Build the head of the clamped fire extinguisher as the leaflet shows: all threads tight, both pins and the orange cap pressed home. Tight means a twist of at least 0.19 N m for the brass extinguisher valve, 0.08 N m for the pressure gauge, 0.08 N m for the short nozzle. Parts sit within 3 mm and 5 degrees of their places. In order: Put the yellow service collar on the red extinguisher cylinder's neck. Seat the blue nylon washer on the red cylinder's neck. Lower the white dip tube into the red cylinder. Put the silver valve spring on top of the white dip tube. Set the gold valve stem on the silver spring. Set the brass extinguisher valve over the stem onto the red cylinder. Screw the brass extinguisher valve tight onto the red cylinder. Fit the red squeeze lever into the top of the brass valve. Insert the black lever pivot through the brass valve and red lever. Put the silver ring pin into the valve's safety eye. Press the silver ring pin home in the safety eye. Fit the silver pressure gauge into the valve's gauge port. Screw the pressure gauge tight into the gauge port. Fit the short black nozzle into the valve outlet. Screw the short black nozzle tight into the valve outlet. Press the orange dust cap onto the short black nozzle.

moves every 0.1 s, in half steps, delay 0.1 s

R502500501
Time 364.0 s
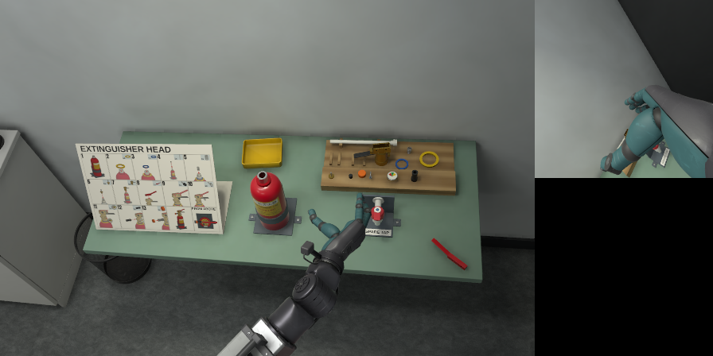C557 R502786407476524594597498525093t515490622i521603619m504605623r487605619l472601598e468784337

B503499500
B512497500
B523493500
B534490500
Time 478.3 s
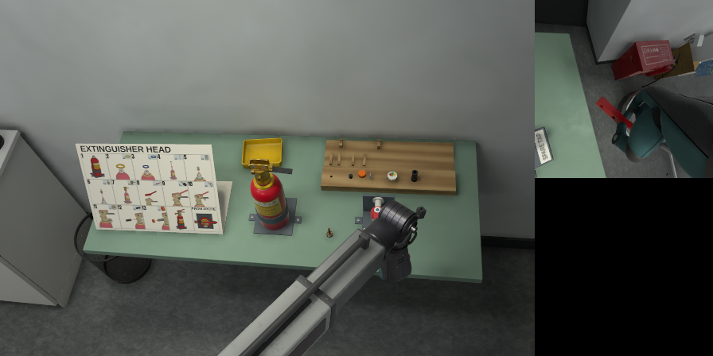C557 R527850402462584538539552424000t520537604i519558604m507533570r492529564l483531557e517790383

R422432571526424493500
R423430574525424492500
R421430575523422488500
R421432575523422488500
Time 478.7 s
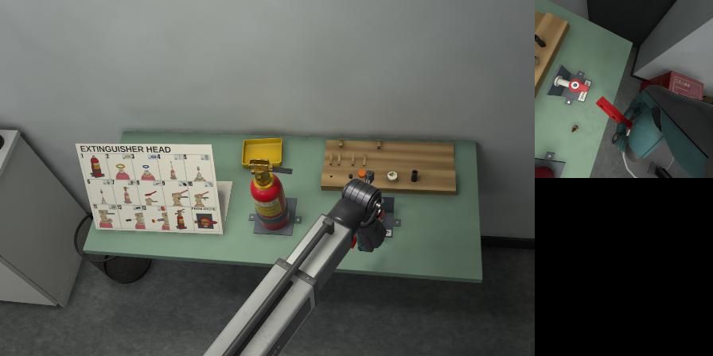C557 R510835417448581526575558469000t520537604i519558604m507533570r492529564l483531557e501777388

R421434573523422485500t500512493
R421434575522422482500
R420436574521422481500
R421438573519422479500
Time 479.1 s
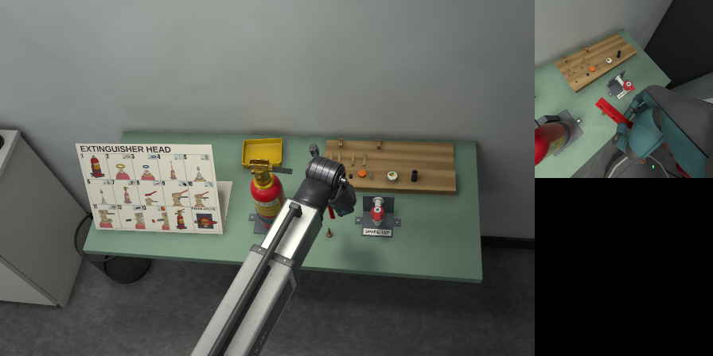C557 R492820433449586508584548527000t519537604i519558604m507533570r492529564l483531557e485766395

R422442571519422477500
R421446570518422474500
R423452567520424472500
R426458564518426471500
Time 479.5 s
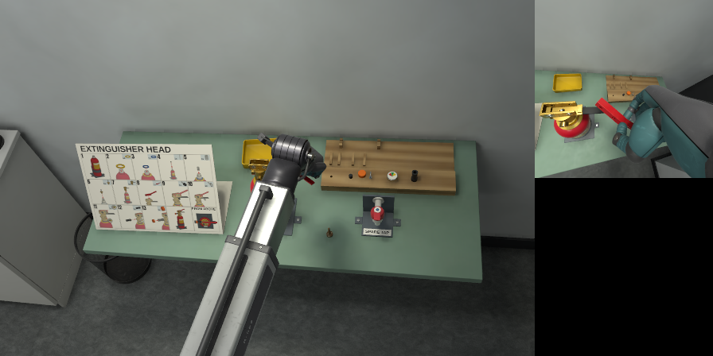C557 R475808447467594494560526576000t519537604i519558604m507533570r492529564l483531557e471757403

R434472557515426468500
R443488549515432468500
R464512532512448476500
R483528515505468484500
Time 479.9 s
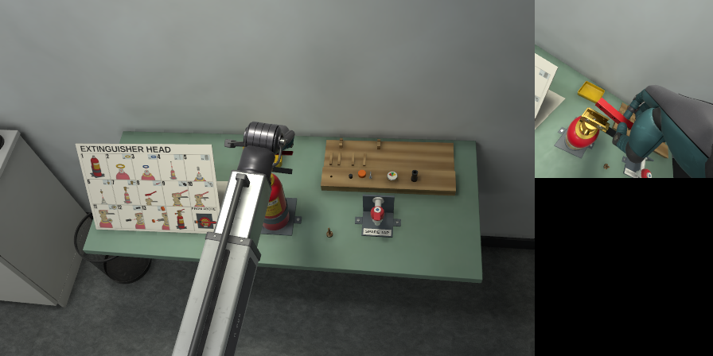C557 R462803458494600494516507598000t519537604i519558604m507533570r492529564l483531557e459753409

R496524505501484493500
hold
hold
R504500501502502501500t500512492
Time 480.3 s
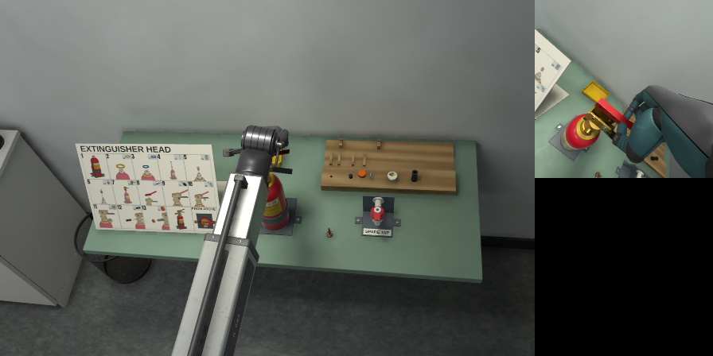C557 R461807459500600494506506600000t519537604i519558604m507533570r492529564l483531557e457757410

hold
R502500501
hold
hold
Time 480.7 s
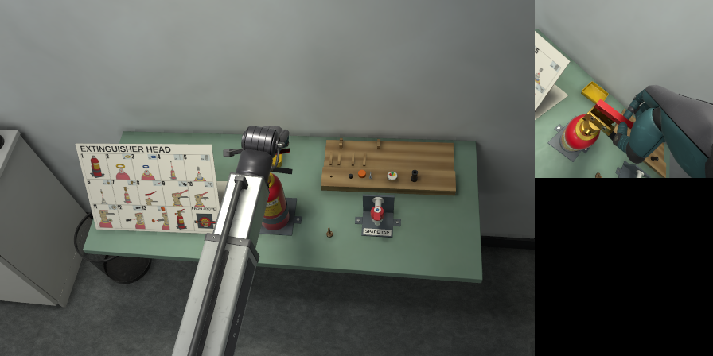C557 R461807459499600495506505600000t518537604i519558604m507533570r492529564l483531557e457757410

R503500500
hold
R503500500
R503500500
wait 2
R504506498497502503500
R505514497492504507500
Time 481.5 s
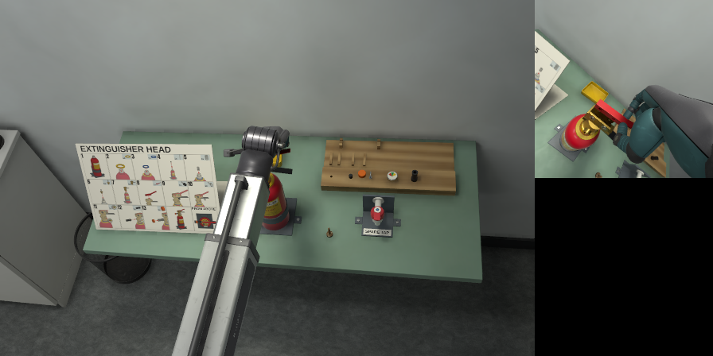C557 R461808459499600495507506600000t518537604i519558604m507533570r492529564l483531557e457757410

R505516497491504508500
R505514497494504508500
R507510498496502505500
hold
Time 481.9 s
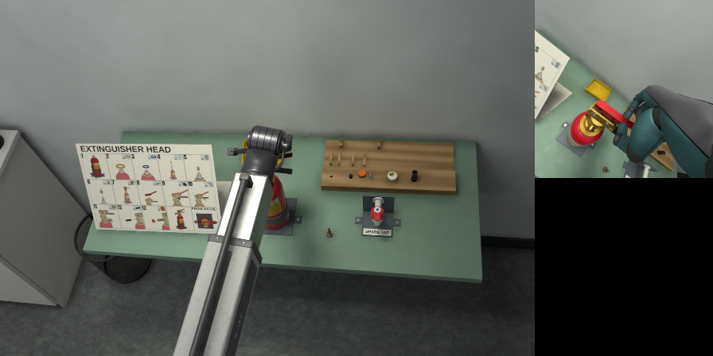C557 R462811458494599490509511599000t518537604i519558604m507533570r492529564l483531557e459759411

hold
hold
R500500500499502502500
R500504500
R502512501
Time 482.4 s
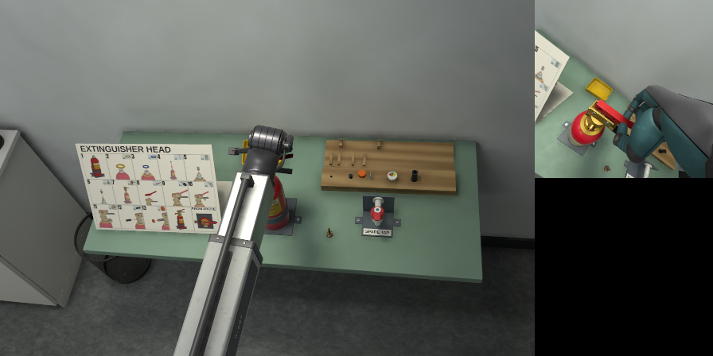C557 R462811458493599489510512599000t518537604i519558604m507533570r492529564l483531557e460759412

R502518501
R500518500
R499514502
hold
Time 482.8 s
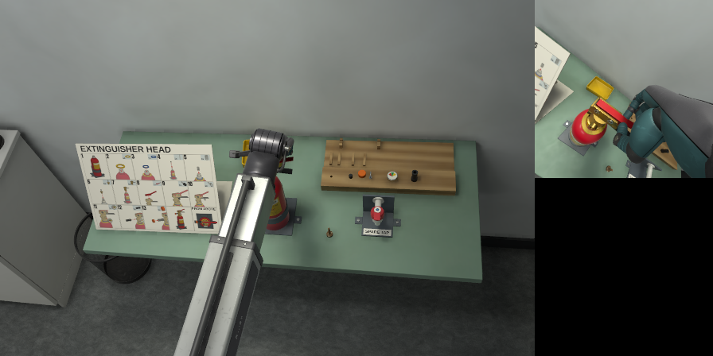C557 R461815458493599488510512599000t518537604i519558604m507533570r492529564l483531557e460762412

hold
R503500500
hold
Rt500509495i502491495
R502502501t500503498i501497498r500500499
Rt500499500i499500500r500501500l501500500
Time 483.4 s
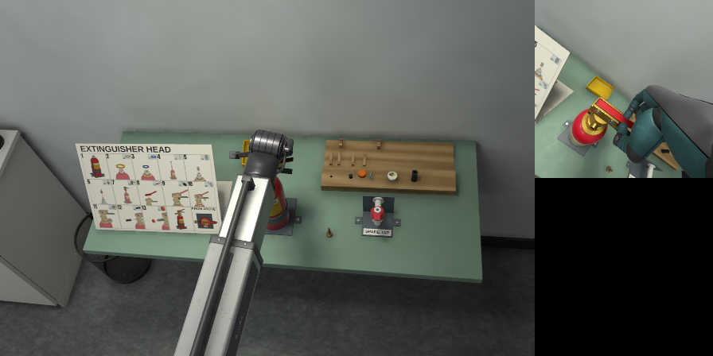C557 R461815458493599489510512599000t518537604i519558604m507533570r492529564l483531557e460763412

Ri499500500r499500500l499500500
Rt500499500i499500500r500500499l499500500
Rt500499500i500501500r500500499l500500501
Rt500497500i500503500l501500500
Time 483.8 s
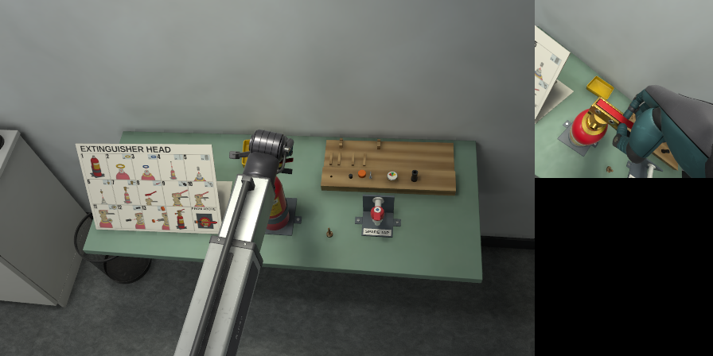C557 R461815458493599489510512599000t518535605i519560604m507533570r492529564l482531556e460763412

Rt500493499i499507500m500500504r500500503l501500504
Ri499506501m500501507r499501506l501499506
Rt499497500i499503501m500502512r499500505l500500506
Rt499500500m500502507r500499506l500501508
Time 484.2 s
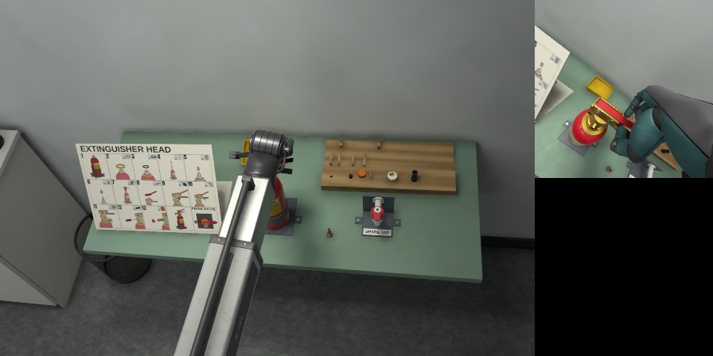C557 R461815458493599489510512599005t518529604i518566605m507533573r492529567l483531560e460763412

R501498498m500502506r500500506l500501507
R501478498t500501500l500501505
R505456504m500501503
R521444525m500501503r499501502l500501502
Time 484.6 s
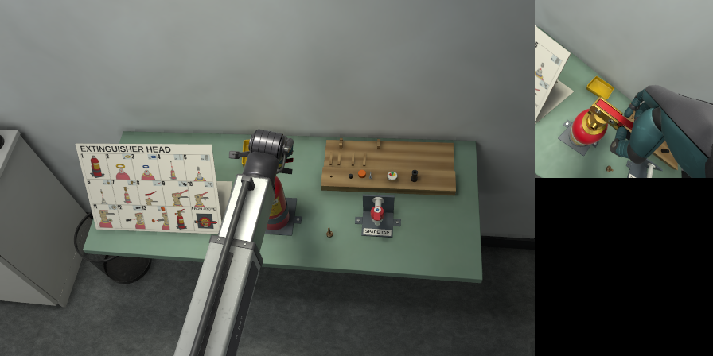C557 R461814458493599489510512599007t517529604i518566606m507535582r492529575l482531567e460762412

R541448548l500501502
R565470573m499501503r500501501l500501502
R580500585r500501501
R588528586501498496500
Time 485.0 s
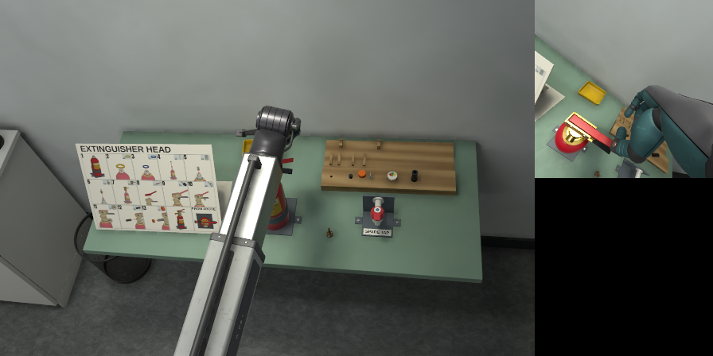C557 R469804467493599488510512599007t518529604i518566606m507536585r491531577l482532569e467753422

R588550579502496491500l500500501
R584568565504492485500
R578582553506490479500
R573596540508488473500
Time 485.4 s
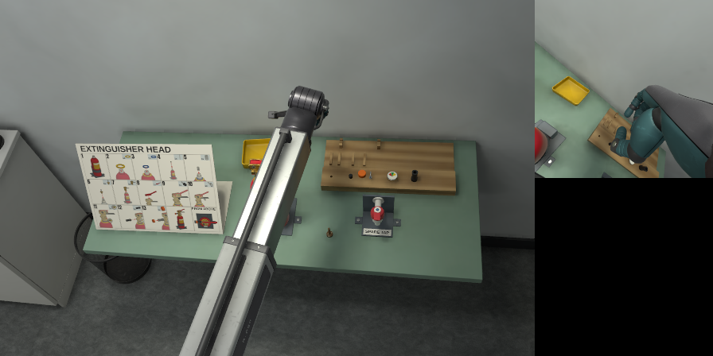C557 R488813484499599489507511599007t518530604i518566606m506536586r491531578l481532570e482761439

R567606528508486471500
R557612515508486471500
R550618504508484471500
R544622497508484471500
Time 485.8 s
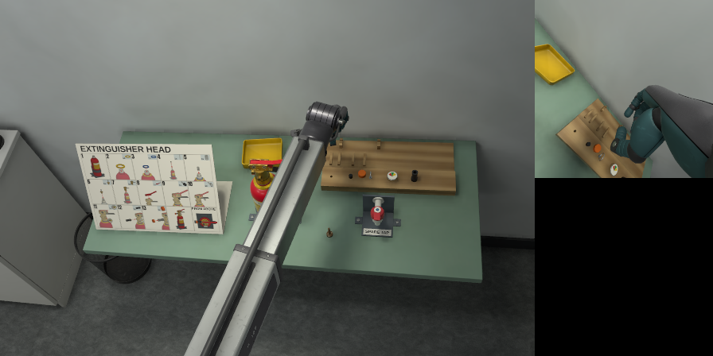C557 R504835491519598494499506600007t518530604i518566606m506536586r491531578l481532570e489781443

R537624489507486469500
R529624483507486469500
R522618479507486472500
R512598482506488479500
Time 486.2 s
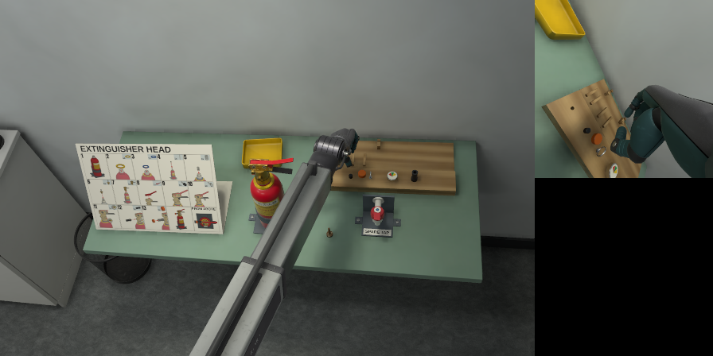C557 R513862490540592502488503599007t518530604i518566606m506536586r491531578l481532570e490807439

R505572491504492488500
R501538496
R500512497500500497500
hold
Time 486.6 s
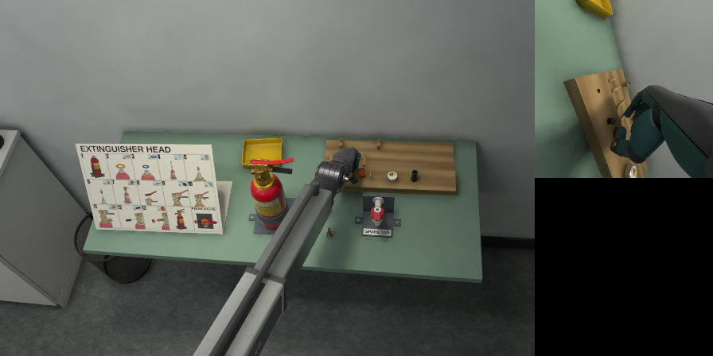C557 R515878488549587508482501598007t518530604i518566606m506536586r491531578l481532570e489823436

hold
R499506502499498502500
R497514500
R498524499500498500500
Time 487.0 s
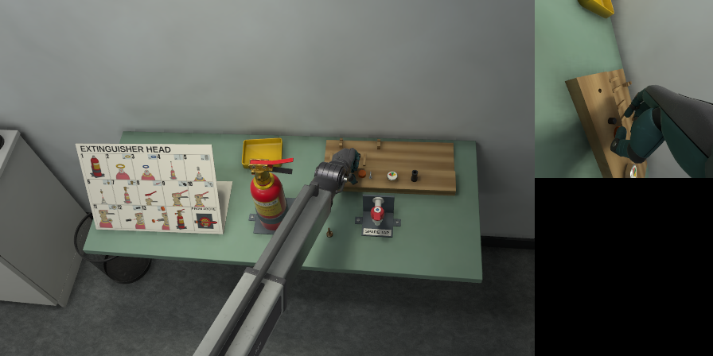C557 R514878488549587508482502598007t518530604i518566606m506536586r491531578l481532570e489823436

R500528500
R500518500
R500506500
hold
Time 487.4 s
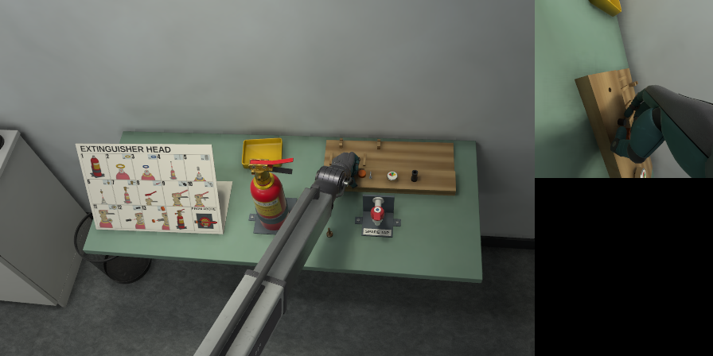C557 R514883488549587508481502598007t518530604i518566606m506536586r491531578l481532570e489828436

hold
Rt500501500i500498499
R502502501t500505500i501495499
Ri501495499
Ri501495499
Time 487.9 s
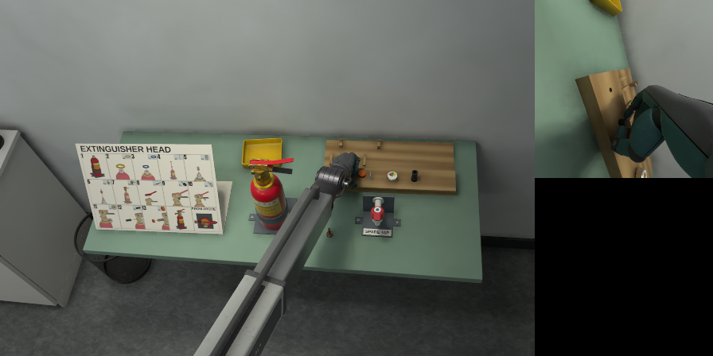C557 R514883488549587508481501598003t518532604i518564605m506536586r491531578l481532570e489828436

Ri501495499
Rt500501500i500495499
Ri499500500
Rt500501498i500498498m500500499r500500498l501500500
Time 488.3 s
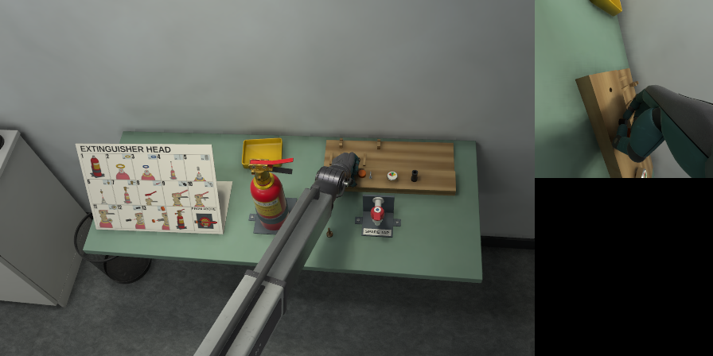C557 R514883488549587508481502598000t517534604i519559604m506536586r491531578l481532570e489828436

Rt501504497i501495497m501498496r500499496l501499497
Rt501506496i502493496l502499496
R500496500i501494497m500498496r500499496
R500484500t500507497i501492496m500498496r500499496l502500496
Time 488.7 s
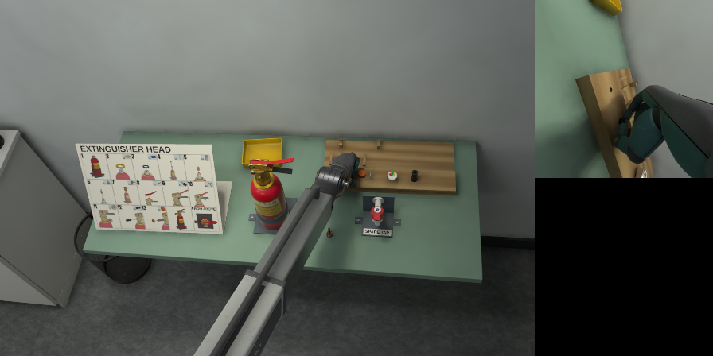C557 R514883488549587508481502598000t518536603i520558603m507534583r491531575l482531567e489828436

R500472500m500498496r500499496l501500496
R501458498502504504500m500499496r500499496l501499496
R500450497504508511500m500499496r500499496l501499496
R496446489509522530500m500499496r500499496l501500496
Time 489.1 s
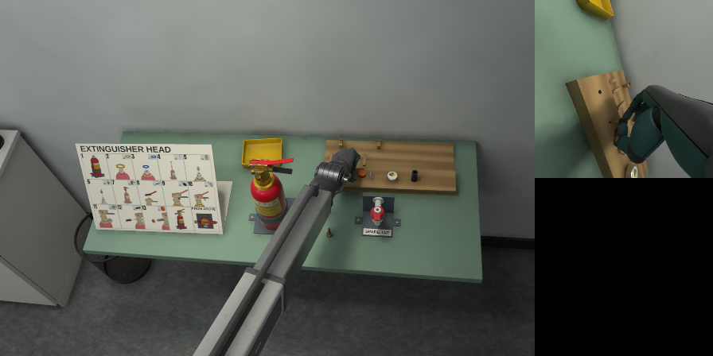C557 R514876487547588508483500599000t518536604i519558604m507533578r492529571l483531562e489823435

R489446478514538550500m500499496r500499496
R480446464518546561500m500499496r500499496l500500498
R474446456519548566500
R468450451516548569500m500500497r500500497l500500499
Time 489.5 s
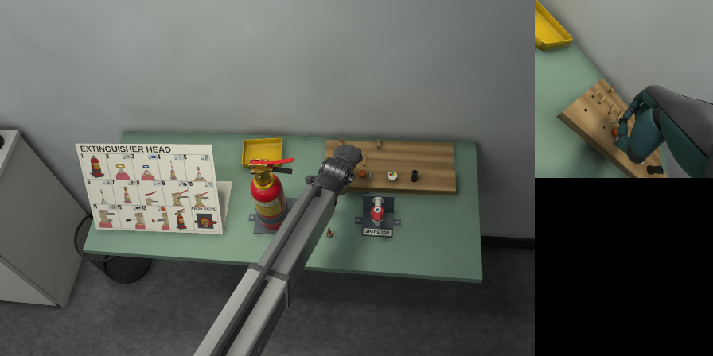C557 R509864482514599510514488598000t518536604i519558604m507531573r492528567l483531558e491812429

R465452448513546570500
R463456447512544571500
R460458447511544573500m500501498r500501498
R459460446507542575500
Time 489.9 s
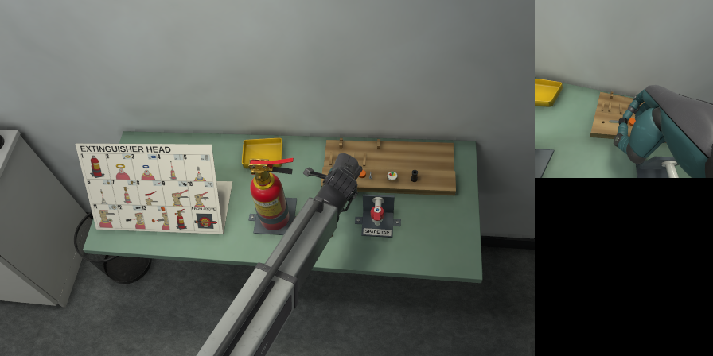C557 R499854471468592524552496585000t518536604i519558604m507532571r492528565l483531557e493804414

R457462445504540575500
R455464448504540575500
R455466451503538577500
R454466452500536577500
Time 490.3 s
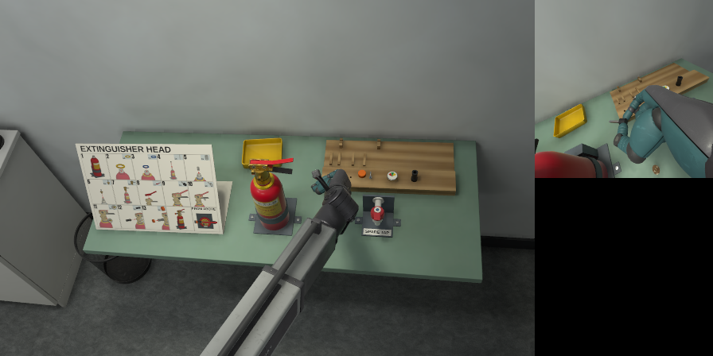C557 R488844460434561543570529566000t517536604i519558604m507532569r492529565l483531557e491801399

R452468454499532578500
R450468457497530580500
R450470460495528580500
R449470461493526582500
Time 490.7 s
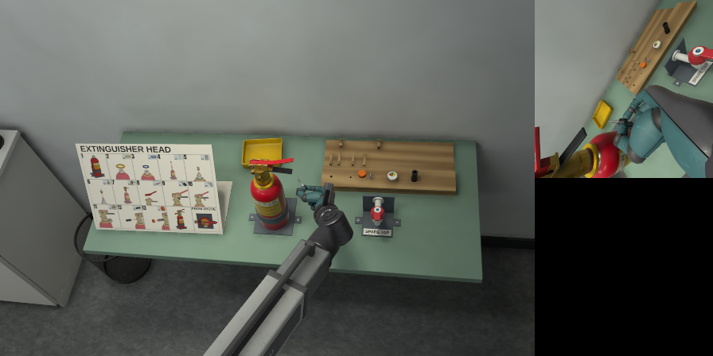C557 R477835451423518562555568548000t517536604i519558604m507532569r492529565l483531557e487802385

R448470466493522582500
R447470470490518582500
R447470473488516582500
R448470476488512582500
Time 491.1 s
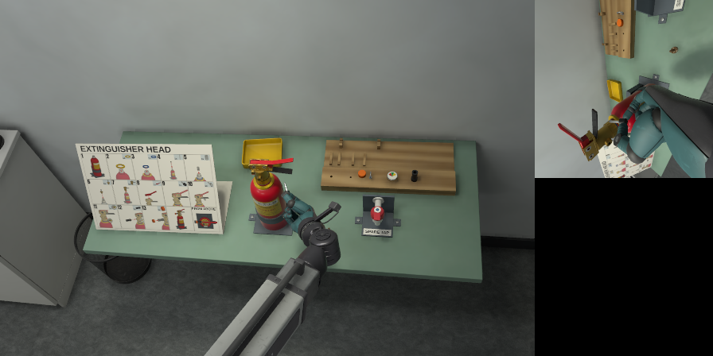C557 R466826444437478574511592537000t517536604i519558604m507532569r492529565l483531557e480804375

R449470480488508582500
R450470486486504584500
R451470491486500584500
R456470498486498584500
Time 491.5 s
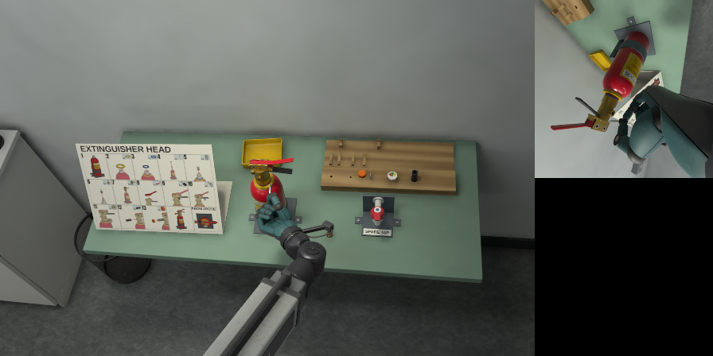C557 R455819440465454582455585528000t517536604i519558604m507532569r492529565l483531557e472806369

R459474506486494584500
R466478516486490581500
R473480527487488577500
R485488534491488559500
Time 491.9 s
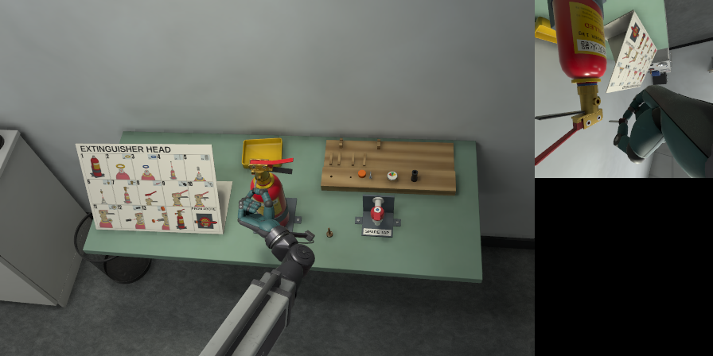C557 R448812442492450586412544518000t517536604i519558604m507532569r492529565l483531557e466810371

R497496536496492537500
R502500527499496517500
R501502511499498504500
hold
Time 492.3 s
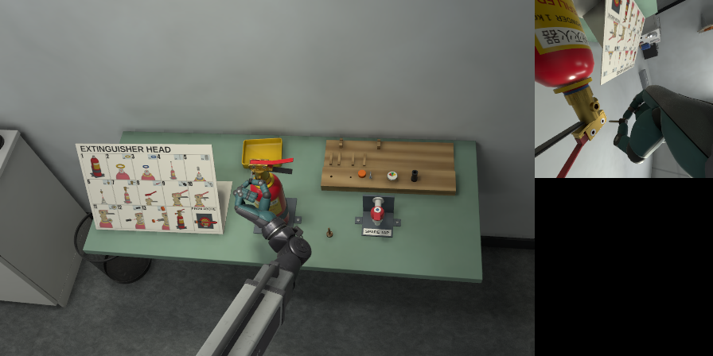C557 R447811448500452588403522512000t517536604i519558604m507532569r492529565l483531557e464815378

R503500500
hold
hold
R504502511500502500500
R508502519500504500500
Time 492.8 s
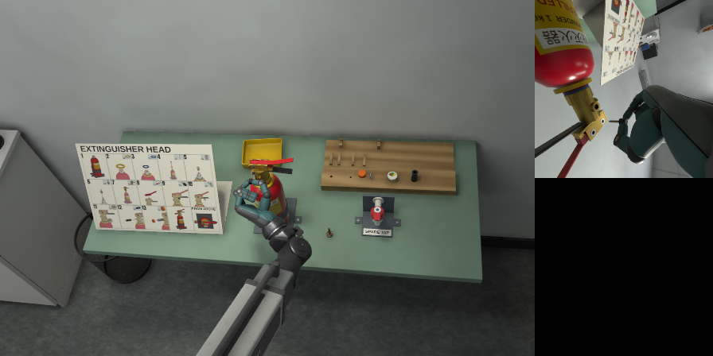C557 R447811448500452588403522512000t517536604i519558604m507532569r492529565l483531557e464814378

R507502521
R503500518
R505500517
R504500514
